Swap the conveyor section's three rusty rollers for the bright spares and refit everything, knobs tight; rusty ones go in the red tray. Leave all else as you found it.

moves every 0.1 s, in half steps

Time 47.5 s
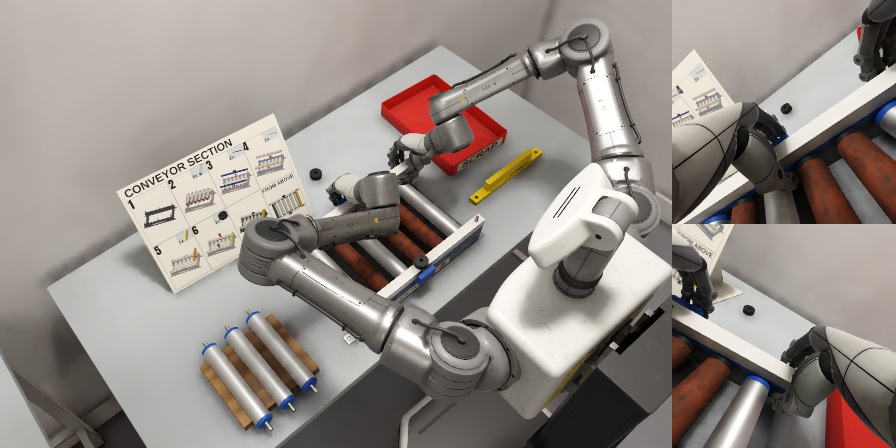C555 R534808510488599492435498576039t514523634i525578635m506578635r488579632e627709508 L499809482495600505564507424047t513481634i525418635m506418635r489417631e460732397

Rt500502500i500497500m500498500r500496500 Lt501496500i500503500m500503500r500503500
Rt501504500i500496500m500496500r500494500 Lt501494500i500505500m500504500r500505500
Ri500496500r500494500 Lm500504500
Ri500496500m500496500r500494500 Lt501495500i500505500m500504500r500505500
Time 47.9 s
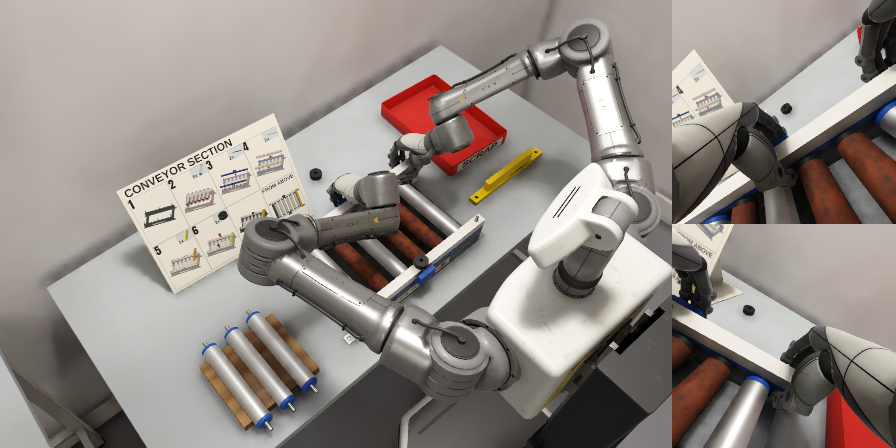C555 R534809510488599492435498576031t515527634i525574635m506574635r488573632e627709508 L499809482495600505564507424038t514476634i525422635m506422635r489422631e460732397

Rt500502500i500496500m500496500r500494500 Lt501496500i499500500m500504500r500505500
Rt500502500i500496500m500496500r500494500 Lt500499500i500501500m500499500r499500500
Rt500503500i500496500m500496500r500494500 Lt501490498i499505499m500501500r500501500
Ri500496500m500496500r500494500 Lt502481495i499511498m500504499r500503499
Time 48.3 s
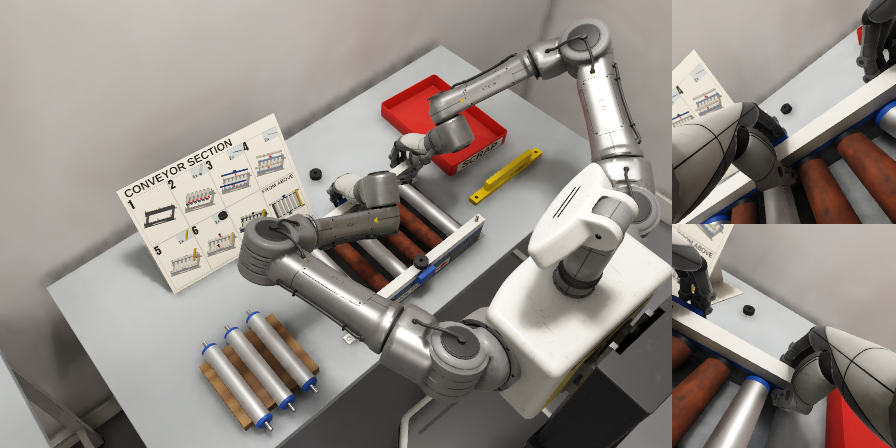C555 R534809510488599492435498576024t515529634i525569635m506569635r488566632e627709508 L499809482495600505564507424036t514475634i525423635m506422635r488422632e460732397

Rt500503500i500496500m500496500r500499499 Lt502474492i499514496m500507498
Rt500503500i500496500m500496500 Lt502475493r500504499
Rt500503500i500495500m500496500 Lt502474492i499515496m500508497
Rt500500501i499500500m501500500 Lt502475493m500508498r500504499
Rt501508498i499496498m500498499r500499500 Lt502475492
